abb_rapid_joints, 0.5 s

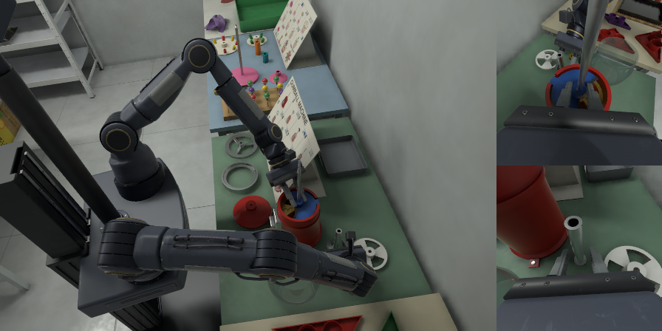R joints 21 79 -5 51 42 62 52, 619 -199 41, 14 76 -64, 98 -18 0, 40. L joints -4 60 10 92 54 23 59, 530 -82 178, 16 -75 -64, -98 -21 0, 27. Torso joints 578. Base. Camera 299 -638 1050, 11 65 -75, 96 -27 -10
T_ROB_R: MoveAbsJ [21.0,79.2,-5.5,50.5,42.0,61.7,52.4], vmax, fine, tool0;
T_ROB_R: g_MoveTo 39.9;
T_ROB_L: MoveAbsJ [-3.8,60.0,10.5,91.9,53.7,23.0,59.2], vmax, fine, tool0;
T_ROB_L: g_MoveTo 26.8;
Set_torso [578.1];
Set_base [0.0,0.0,0.0];

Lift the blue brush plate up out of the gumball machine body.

T_ROB_R: MoveAbsJ [21.2,78.2,-5.6,51.2,41.8,62.1,52.4], vmax, fine, tool0;
T_ROB_L: MoveAbsJ [-4.9,58.7,9.7,92.3,53.4,23.6,60.8], vmax, fine, tool0;
T_ROB_L: g_MoveTo 0.0;
Set_base [-0.1,0.0,0.0];
